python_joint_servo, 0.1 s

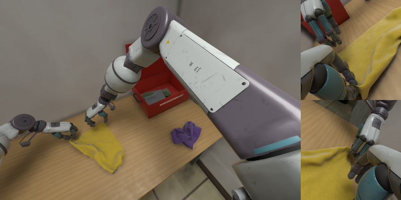R joints 109 -6 -147 77 18 24 79, 616 223 894, -1 3 -100, -13 99 3, 53, tips 21 22 153, 30 95 155, 6 95 155. L joints 38 66 -48 91 103 -54 -65, 571 406 850, 1 -1 -100, -36 93 -1, 0, tips 23 -51 152, 31 -69 154, 6 -64 152. Torso joints 563. Base. Head -12 45. Camera 115 -18 1546, 69 -15 -71, -21 -98 0
right.servo_j([1.903, -0.108, -2.558, 1.337, 0.309, 0.419, 1.371])
right.gripper.move(0.053)
right.move_thumb(0.021, 0.022, 0.153)
right.move_index(0.030, 0.095, 0.155)
right.move_middle(0.006, 0.095, 0.155)
left.servo_j([0.655, 1.146, -0.837, 1.596, 1.791, -0.944, -1.130])
left.gripper.move(0.000)
left.move_thumb(0.023, -0.051, 0.152)
left.move_index(0.031, -0.069, 0.154)
left.move_middle(0.006, -0.064, 0.152)
torso.move(0.563)
base.move(0.000, 0.000, 0.000)
head.move(-0.211, 0.786)

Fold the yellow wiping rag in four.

right.servo_j([1.798, -0.154, -2.527, 1.127, 0.122, 0.586, 1.423])
right.gripper.move(0.054)
right.move_thumb(0.021, 0.021, 0.153)
left.servo_j([0.654, 1.147, -0.836, 1.596, 1.792, -0.943, -1.131])
left.move_thumb(0.024, -0.074, 0.141)
left.move_index(0.029, -0.052, 0.147)
left.move_middle(0.006, -0.060, 0.150)
